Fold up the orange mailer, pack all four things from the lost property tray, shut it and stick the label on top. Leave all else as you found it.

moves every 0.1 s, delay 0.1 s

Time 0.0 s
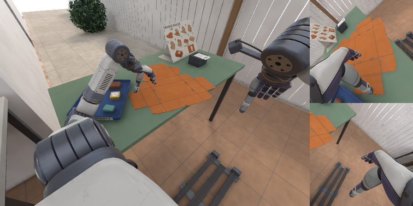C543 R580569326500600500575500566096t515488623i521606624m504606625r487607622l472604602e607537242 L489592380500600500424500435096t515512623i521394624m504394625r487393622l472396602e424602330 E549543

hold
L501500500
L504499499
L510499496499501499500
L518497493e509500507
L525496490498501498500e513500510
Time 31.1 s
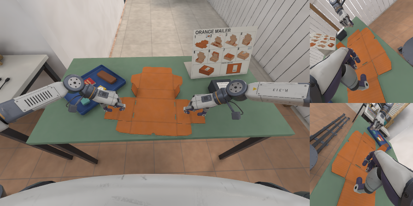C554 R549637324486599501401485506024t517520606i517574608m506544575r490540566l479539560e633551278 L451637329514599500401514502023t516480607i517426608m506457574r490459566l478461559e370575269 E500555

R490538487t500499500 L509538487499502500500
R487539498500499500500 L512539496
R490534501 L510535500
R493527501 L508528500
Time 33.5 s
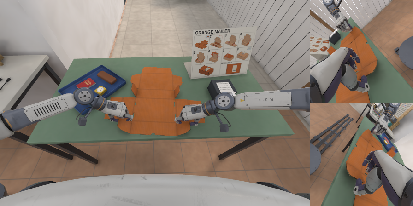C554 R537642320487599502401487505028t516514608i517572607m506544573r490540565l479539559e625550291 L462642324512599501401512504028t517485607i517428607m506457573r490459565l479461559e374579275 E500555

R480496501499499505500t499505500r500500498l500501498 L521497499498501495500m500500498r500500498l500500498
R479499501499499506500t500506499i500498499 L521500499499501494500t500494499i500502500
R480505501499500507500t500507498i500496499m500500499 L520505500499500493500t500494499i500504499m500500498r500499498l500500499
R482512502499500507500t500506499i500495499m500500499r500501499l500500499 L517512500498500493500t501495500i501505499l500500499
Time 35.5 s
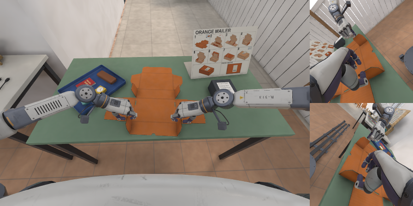C554 R533634320481598501402481504013t518527607i517567608m507543574r490541565l478540558e627548287 L467634322519598500402519504014t518474607i517433608m506456574r490460566l479460559e373578274 E500555

hold
hold
Rl501500500
hold
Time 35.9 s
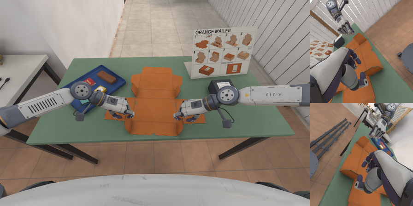C554 R534633319482598501402482505014t518527607i517568608m507543574r490540566l478539559e627547286 L465633322517598499402517504015t517474606i517432608m506456574r490460566l479461559e373577273 E500555

R499500501
R497498504501500502500
R494496508503501504500
R492493513505502506500e501504499
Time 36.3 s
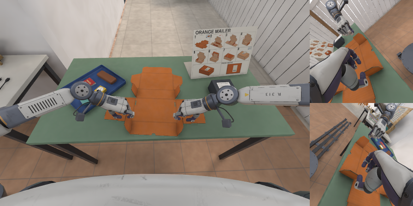C554 R533632321481598502402481504014t518527607i517568608m507543574r490540566l479539559e627549286 L465633322517598499402517504015t517474606i517432608m506456574r490460566l479461559e373577274 E500555

R489491517507504507500e498504502
R488488522508505508500e499505501
R487486528510506509500e500509500
R489483534512508510500e500509500
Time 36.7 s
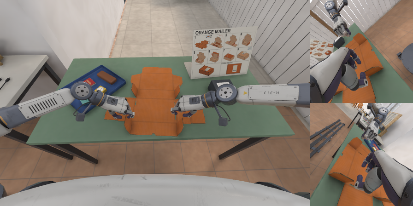C554 R529628328472595512404471507014t518527607i517568608m507543574r490540566l479539559e627550287 L465633322517598499402517504015t517474606i517432608m506456574r490460566l479461559e373577274 E500555

R491482539514510510500e500510500
R495482543514512509500e500512500 Le500497501
R500482547515514507500e500514499
R507483550514517504500
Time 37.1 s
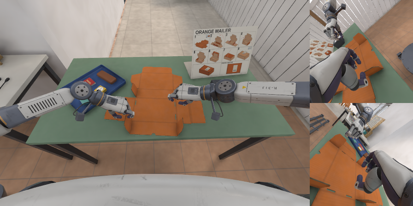C554 R525621344464588532410458514014t518527607i517568608m507543574r490540566l479539559e626554287 L465633322517598499402517504015t517474606i517432608m506456574r490460566l479461559e373577274 E500555

R514486551514519502500
R521489550512520499500e500518497 L500500500
R529494548510521496500e501517496
R536500544506522492500e500518496
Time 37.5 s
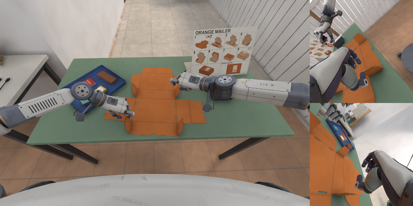C554 R531616364473580554416453527014t518527607i517568608m507543574r490540566l479539559e626560287 L465633322517598499402517504015t517474606i517432608m506456574r490460566l479461559e373577274 E500555

R541507537502521489500e500517496
R544513528497519487500e500518495
R544519518493516486500e500519494
R543523508489512486500e500517494
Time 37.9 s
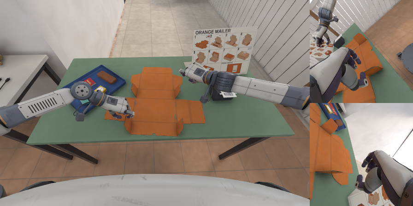C554 R548619378500581558420465549014t518527607i517568608m507543574r490540566l479539559e626566285 L465633322517598499402517504015t517474606i517432608m506456574r490460566l479461559e373577274 E500555

R539526499485508486500e501515493
R535527491482503487500e500516493
R528526483480498490500e500516493
R521524477480494493500e500514493
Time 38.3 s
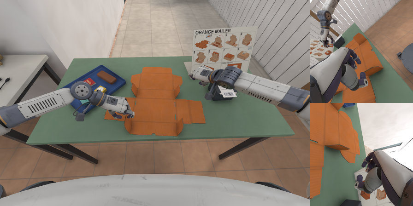C554 R563629376520589540421490561014t518527607i517568608m507543574r490540566l479539559e626572282 L465633322517598499402517504015t517474606i517432608m506456574r490460566l479461559e373577274 E500555

R515520473480490496500e500513493
R509516471481487499500e500512493
R504511470482484503500e500512493
R501506470484483506500e500511493
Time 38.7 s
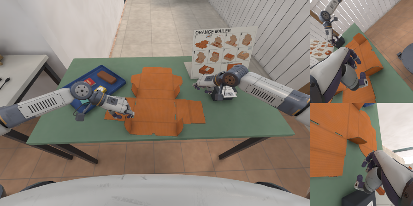C554 R569637365520596519413509549014t518527607i517568608m507543574r490540566l479539559e627577279 L465633322517598499402517504015t517474606i517432608m506456574r490460566l479461559e373577274 E500555

R498501472487482508500e500510493
R496498475490482510500e499510494
R495496478492483511500e499509494
R495494481494485511500e500507494
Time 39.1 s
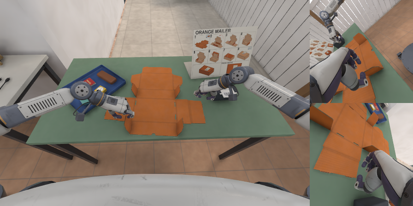C554 R568637354506600506404505526014t518527607i517568608m507543574r490540566l479539559e627581276 L465633322517598499402517504015t517474606i517432608m506456574r490460566l479461559e373577274 E500555

R495492484496486511500e500506495
R496492487498488510500
R497493490499491509500
R498494492499494507500
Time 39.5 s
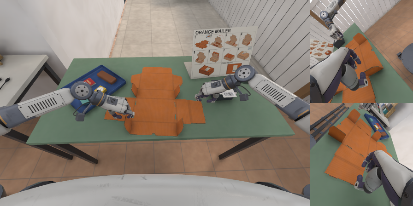C554 R565634348492600502401492509014t518527607i517568608m507543574r490540566l479539559e627583275 L465633322517598499402517504015t517474606i517432608m506456574r490460566l479461559e373577274 E500555

R499496495500496505500
hold
hold
hold
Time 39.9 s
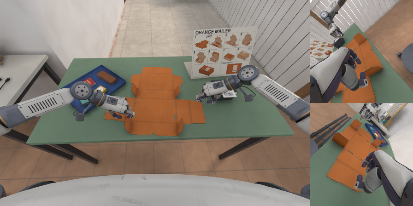C554 R565633346486599501401486504014t518527607i517568608m507543574r490540566l479539559e627583274 L465633322517598499402517504015t517474606i517432608m506456574r490460566l479461559e373577274 E500555

hold
R500499500 Lt501504505i499492504m499499505r500500501
Lt501521514i499473508m498488524r500498514l501501507
Lt500542512i501456505m497454540r497475542l499495528
Lt497552496i504456496m498424528r495435544l494461544
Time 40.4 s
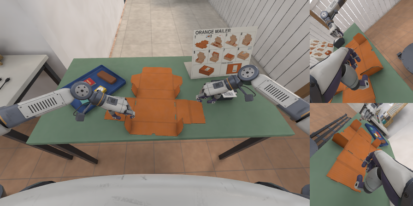C554 R565633346486599501401486504014t518527607i517568608m507543574r490540566l479539559e627583274 L465633322517598499402517504058t518496620i516404617m504441602r489457587l481462571e373577274 E500555

Lt495539488i505467491m500429506r495414518l488422522
Lt498520487i503483492m501459492r501437495l493422492
Ll500459482
Lt501503497i500498499m500496498r502492495l501487487
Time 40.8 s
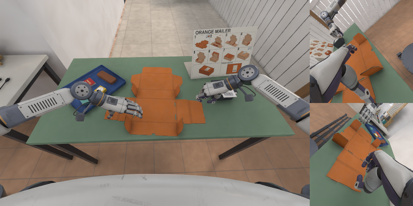C554 R565633346486599501401486504014t518527607i517568608m507543574r490540566l479539559e627583274 L465633322517598499402517504096t514535608i521371607m504371609r487372606l469380589e373577274 E500555

R500501500t499497500i499503500 L501500501t501497503i500503504m500503503r501502502l502499498
R502506500 L505498506500498501500t500495504i500503502m500501501r500503503
R504511500t499494500i499505499 L510497512500496503500t500497502i500504504m500504504r500504504l501503504
R505514500t500496500 L514496516500494504500t500496503i500505504m500505504r500505504l500501502
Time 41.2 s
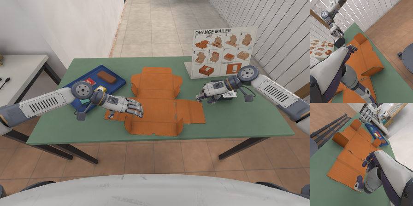C554 R566635346486599501401486504019t517523607i517571608m507543574r490540566l479539559e627584274 L467632325516599500401516502096t515532610i521374610m504372611r487373608l471379588e375577276 E500555

R505515500t500496500i500504500 L516496517500494504500t500493505i500506505m500510508r500506504l501506506
R505517500 L515496516500494504500t500493506i500506505m500505504r500506504l501504504
R504521499 L514495516500494504500i500505504m500505504r500505504l501504504
R502527500 L514495516500494504500t500493504i500506504m500505504r500504503l500504503
